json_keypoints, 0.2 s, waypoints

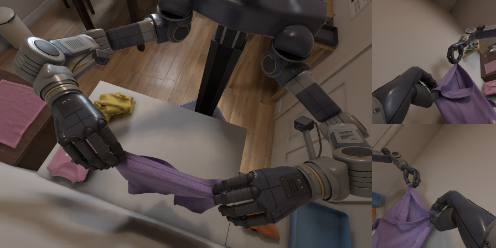R 620 -102 1267, 33 61 -73, 34 64 69, 1, tips 15 42 122, 21 58 125, 4 58 124, -13 54 122, -27 55 109. L 607 115 1266, 39 -57 -72, -40 60 -69, 0, tips 15 -42 121, 21 -57 124, 4 -58 124, -13 -55 122, -28 -56 109. Base. Camera 657 34 1615, -41 -9 -91, -37 92 7
{"right": {"points": [580.4, -174.4, 1354.2, 616.1, -108.4, 1260.0, 623.3, -95.1, 1274.4], "thumb": [14.6, 41.9, 122.1], "index": [20.5, 57.7, 124.9], "middle": [4.0, 58.0, 124.4], "ring": [-12.8, 53.7, 121.7], "little": [-27.4, 55.1, 109.4]}, "left": {"points": [560.6, 183.8, 1352.4, 603.1, 121.0, 1258.9, 611.2, 109.0, 1272.7], "thumb": [15.4, -42.5, 121.4], "index": [21.2, -56.7, 124.3], "middle": [4.5, -58.1, 124.5], "ring": [-13.0, -54.7, 121.9], "little": [-27.9, -56.3, 109.3]}, "base": [0.0, 0.0, 0.000]}

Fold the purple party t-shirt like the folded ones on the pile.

{"right": {"points": [589.9, -174.6, 1362.0, 627.5, -106.9, 1269.8, 634.5, -94.2, 1284.2], "thumb": [15.6, 45.9, 120.9], "index": [20.6, 53.3, 123.5], "middle": [4.0, 56.1, 124.0], "ring": [-12.7, 53.6, 121.7], "little": [-27.4, 55.4, 109.4]}, "left": {"points": [570.0, 184.7, 1361.3, 614.9, 121.3, 1269.3, 623.0, 109.7, 1283.4], "thumb": [15.7, -44.5, 120.6], "index": [21.0, -54.0, 123.3], "middle": [3.7, -57.7, 124.2], "ring": [-13.0, -54.6, 121.8], "little": [-27.9, -56.7, 109.3]}}
